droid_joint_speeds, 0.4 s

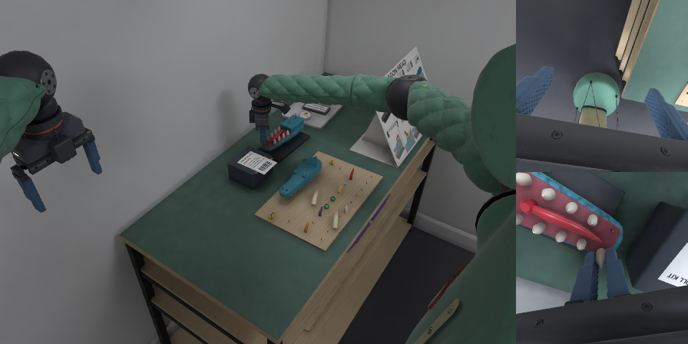R joints 66 51 -76 55 80 -77 -32, 910 -652 86, 0 -1 -100, -59 81 0, 11. L joints 101 38 -88 100 100 -97 63, 783 115 498, 0 0 -100, 0 -100 0, 110. Torso joints 769. Base. Camera 153 374 1007, 46 -60 -65, -81 -58 -4

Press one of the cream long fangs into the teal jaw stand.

[0.02, -0.01, -0.06, -0.03, 0.04, 0.03, -0.01, 1.00, 0.00, 0.00, 0.00, 0.00, 0.00, 0.00, 0.00, 0.00, 0.001, 0.000, 0.000, 0.000]
